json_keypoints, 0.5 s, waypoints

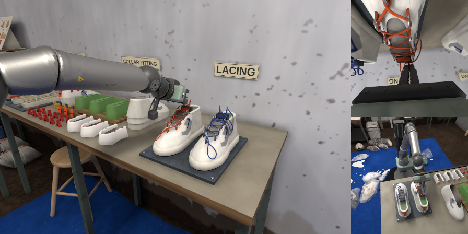R 697 39 153, 87 0 -49, -1 100 0, 3. Base. Camera 69 -349 374, 77 52 -36, 56 -83 0
{"arm": {"points": [592.5, 38.9, 211.4, 697.1, 27.6, 152.6, 697.0, 51.0, 152.5]}, "base": [0.0, 0.0, 0.000]}

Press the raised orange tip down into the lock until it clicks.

{"arm": {"points": [593.0, 39.0, 205.6, 697.7, 29.7, 146.8, 697.6, 50.0, 146.9]}}
